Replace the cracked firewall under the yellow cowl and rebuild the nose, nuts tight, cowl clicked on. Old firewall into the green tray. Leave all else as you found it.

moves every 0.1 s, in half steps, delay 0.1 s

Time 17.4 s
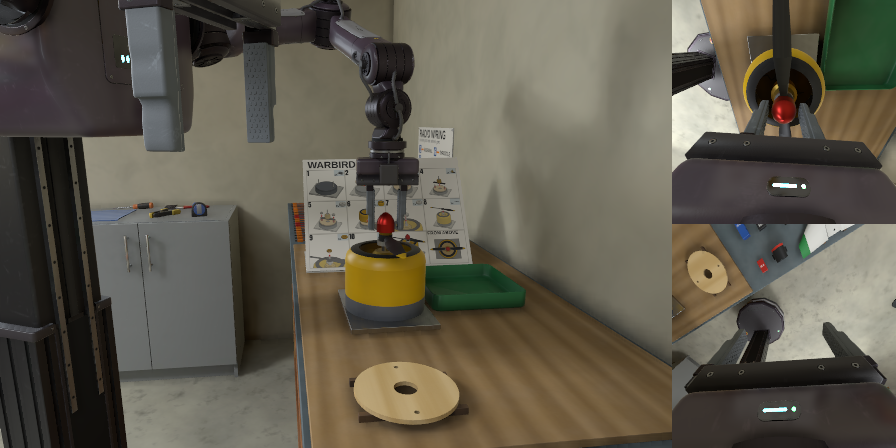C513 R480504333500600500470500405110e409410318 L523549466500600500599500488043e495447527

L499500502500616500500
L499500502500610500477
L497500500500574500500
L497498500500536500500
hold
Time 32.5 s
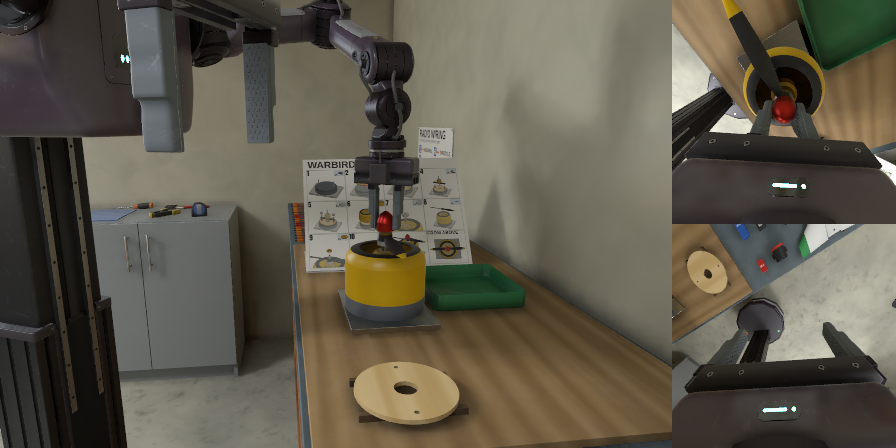C513 R480504333500600500470500405110e409410318 L523549466500600500594500467032e495447527

L497498503500384500500
L497498503500382500500
L497498503500382500500
L496498502500382500500e503508497
L496498502500382500500
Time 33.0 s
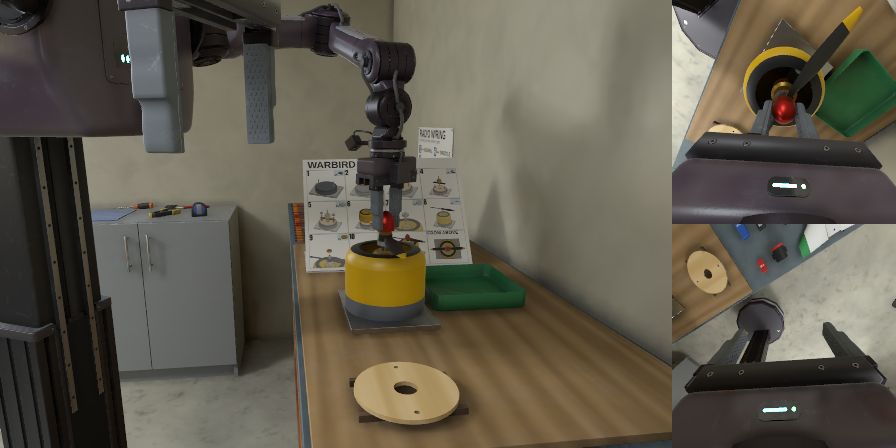C513 R480504333500600500470500405110e409410318 L523549466500600500571500570032e495450528

L496498502500382500500
L496498502500384500500
L496498502502384501500e504506495
L496498502502382501500
L497498500501382498500
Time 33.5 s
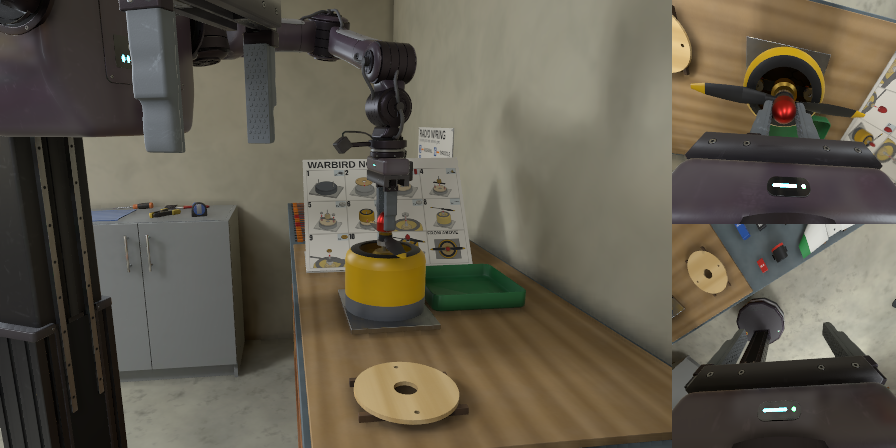C513 R480504333500600500470500405110e409410318 L523548466500600500479500598032e494453529

L497498500502382501500
L497498500502382501500e505508494
L497498500502382501500
L497498500502382501500e504506495
L497498500502384501500
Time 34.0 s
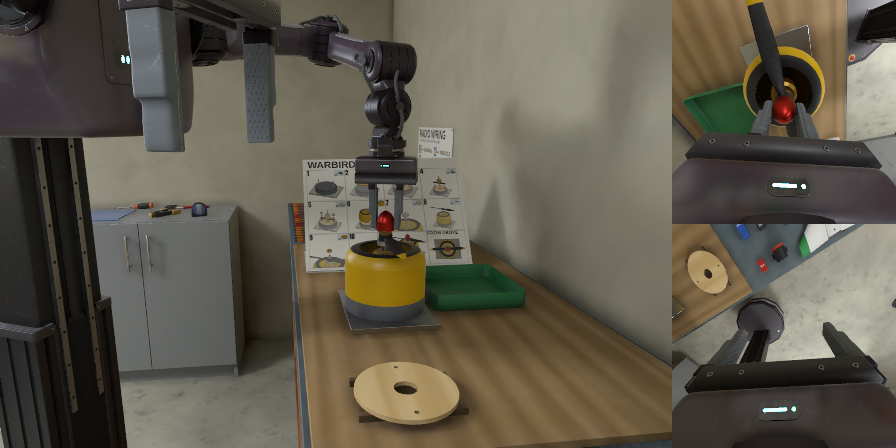C513 R480504333500600500470500405110e409410318 L523548466500600500401500513032e494456530

L497498500502384501500
L497498500500382500500e504492493
L497498500500382500500
Re507500501 L497498500500382500500e505498494
L497498500500382500500
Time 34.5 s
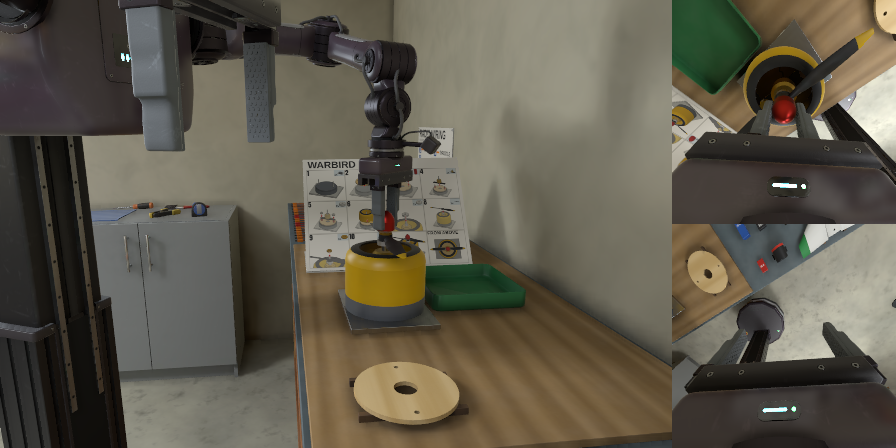C513 R480504333500600500470500405110e409410318 L523548466500600500445500417032e494456530

L499498502500390500510
L499498502500424500500
L499498502500464500500
L499498502500488500500
hold
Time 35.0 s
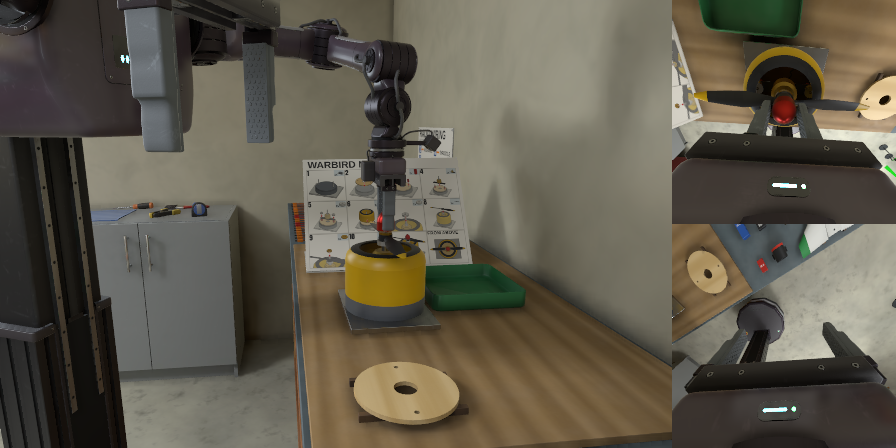C513 R480504333500600500470500405110e409410318 L523548466500600500511500401042e494458530

L497500500
hold
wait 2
L497496500500548500500e505490491
L497496500500598500500
L499496502500616500500
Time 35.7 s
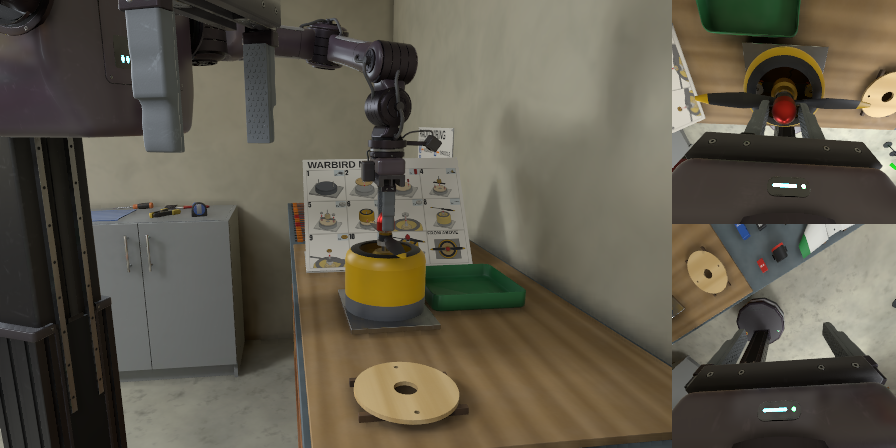C513 R480504333500600500470500405110e409410318 L523548466500600500497500400042e494457530

L497498500500616500500e504492495
L497498500500616500500
L497498500500618500500
L497500500500618500500e505486494
L497500500500616500500
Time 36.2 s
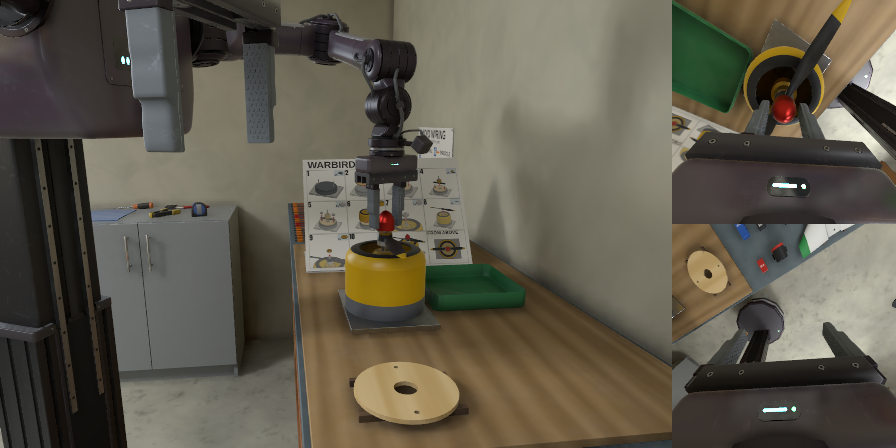C513 R480504333500600500470500405110e409410318 L523548466500600500409500458042e494455530

L499500502500616500500
L499502502500616500500
L500500500500616500500e505490491
L497498500500610500478
L497498500500574500500
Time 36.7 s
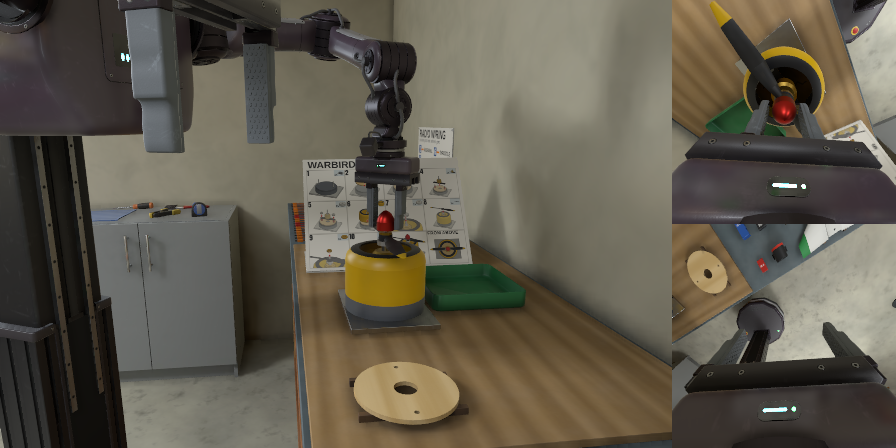C513 R480504333500600500470500405110e409410318 L523549466500600501422499562042e495452528

L497498500500534500500
L499498502500512500500
hold
hold
hold
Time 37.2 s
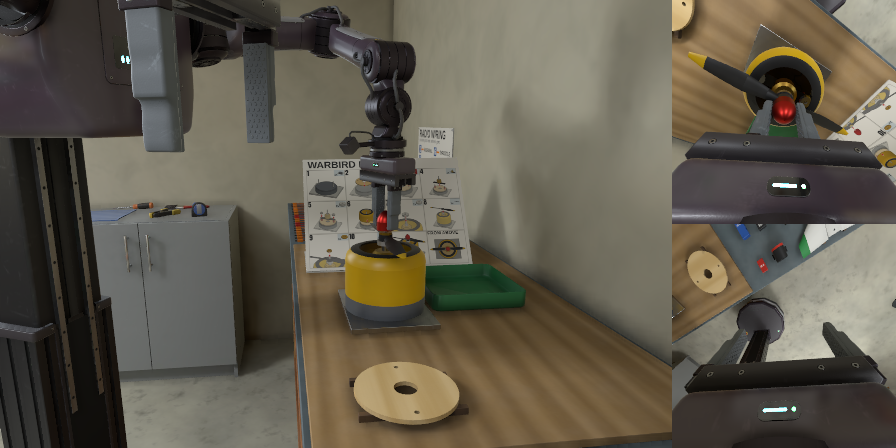C513 R480504333500600500470500405110e409410318 L523548466500600501449499586033e495452528

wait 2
L499498502498452499500e500500500
L499498502498402499500
L499498502500384500500
L499498502500384500500e503508497
L497498500501384498500
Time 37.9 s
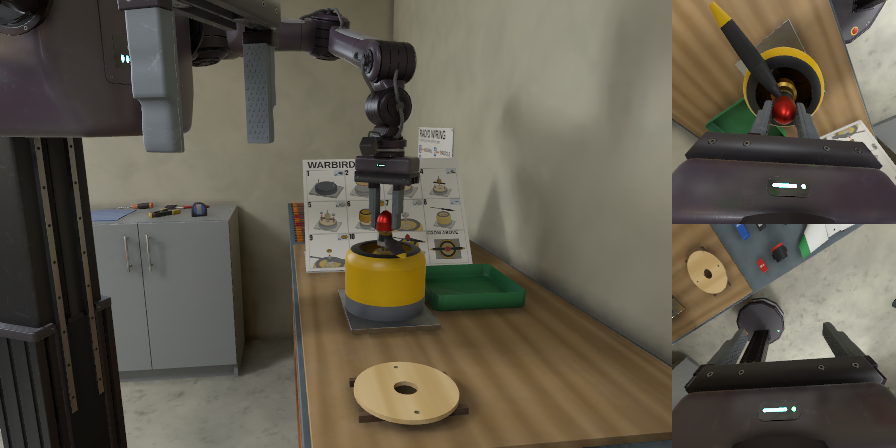C513 R480504333500600500470500405110e409410318 L523548466499600500410499544032e495453529

L497496500501382498500
L497496500500382500500e501506498
L496496502500384500500
L496496502501384498500
L497496500501384498500
